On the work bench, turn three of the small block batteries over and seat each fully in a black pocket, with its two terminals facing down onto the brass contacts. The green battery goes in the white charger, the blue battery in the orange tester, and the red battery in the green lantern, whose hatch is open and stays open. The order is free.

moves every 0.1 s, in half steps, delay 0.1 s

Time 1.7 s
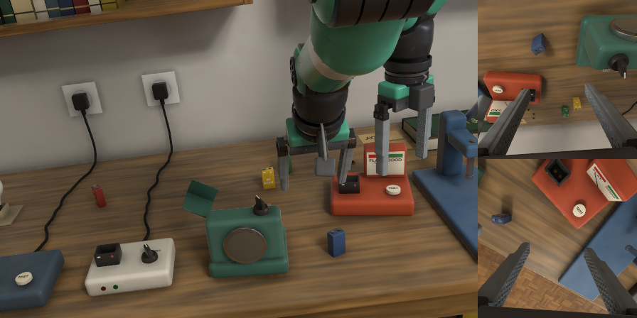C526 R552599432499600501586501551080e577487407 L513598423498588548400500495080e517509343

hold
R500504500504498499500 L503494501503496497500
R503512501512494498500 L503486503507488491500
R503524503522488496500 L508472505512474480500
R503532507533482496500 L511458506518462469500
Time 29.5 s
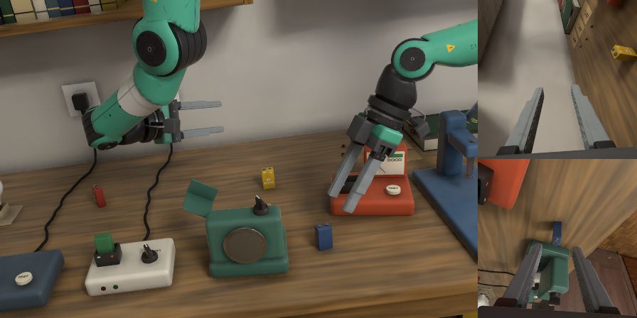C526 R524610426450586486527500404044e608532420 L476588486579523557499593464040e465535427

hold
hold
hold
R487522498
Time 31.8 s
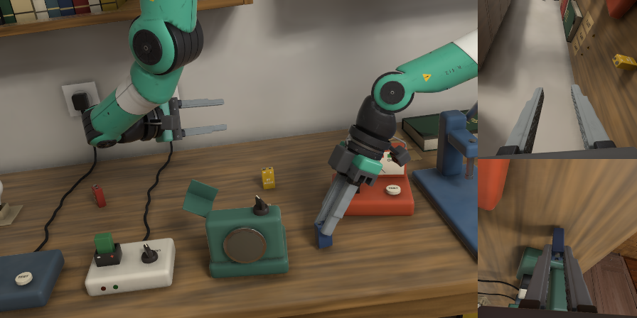C526 R516619424449585486524498403016e598535425 L477588486580522555500593462040e465535428

R456442534465548516500
R443450555454566522500
R434458575448580526500
R434464592444586529500
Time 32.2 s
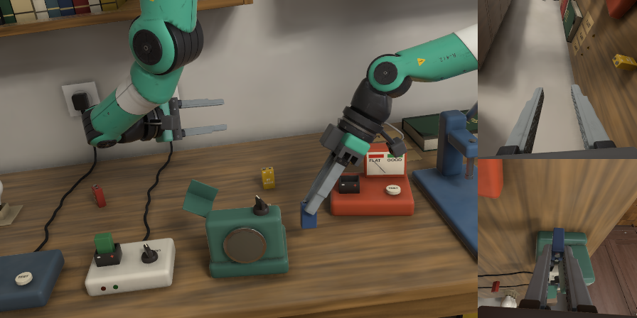C526 R508611431438577485497479402016e597535421 L477588486580522555500593462040e465535428

R442466604443588532500
R450468614443586532500
R460468619442584534500
R467470621440582535500
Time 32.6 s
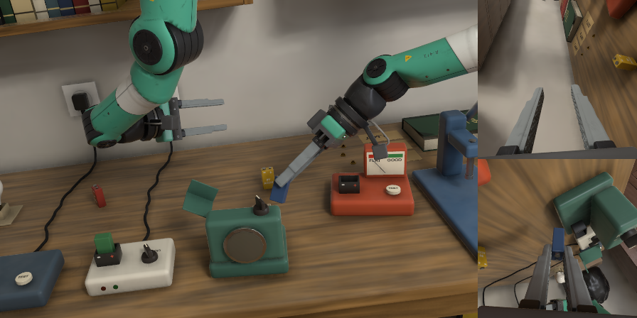C526 R499606447421562496462447424016e591536420 L477588486580522555500593462040e465535428

R472468619437580540500
R477468615436576542500
R481466612433572546500
R484464609434568548500
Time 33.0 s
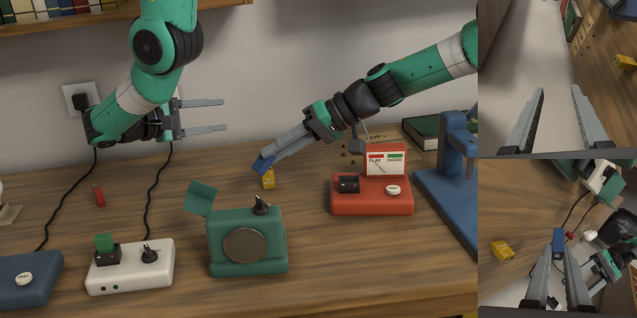C526 R495602465411545513454418467016e584537423 L477588486580522555500593462040e465535428

R484460609432564550500
R486460608433560552500
R486460602437554553500
R487462593443548549500
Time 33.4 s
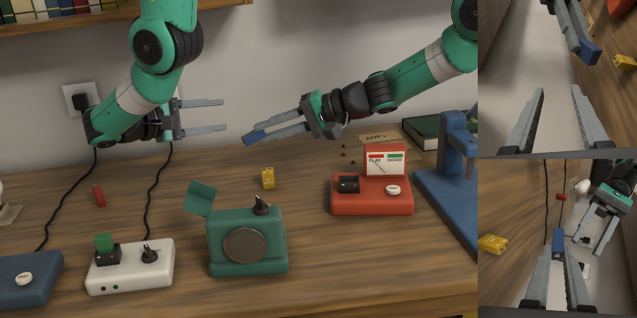C526 R493596482408528529475404513016e578537429 L477588486580522555500593462040e465535428

R490468577455538541500
R492474559464528531500
R496482537477516520500
hold
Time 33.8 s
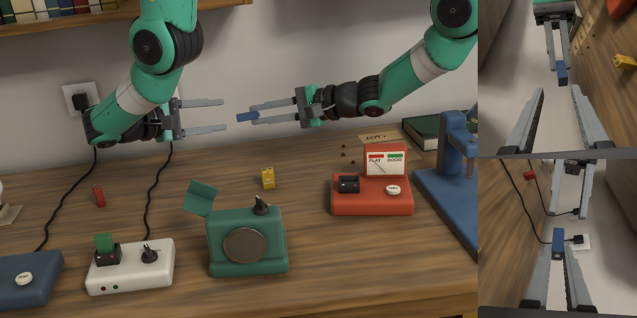C526 R491591492410518540498407536016e574537435 L477588486580522555500593462040e465535428

R498496507
hold
hold
hold
L515504514500504500500
